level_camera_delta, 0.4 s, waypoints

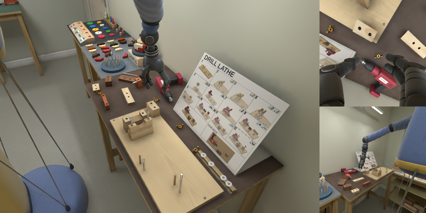R -15 624 934, 10 99 5, -81 5 58, 68, tips 0 -46 176, 15 44 178, -15 45 178. Base. Camera 749, 0 63 78, 100 0 0

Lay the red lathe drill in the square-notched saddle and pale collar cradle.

R518500581493447503501t500500500i500500500m500500500 B500500500
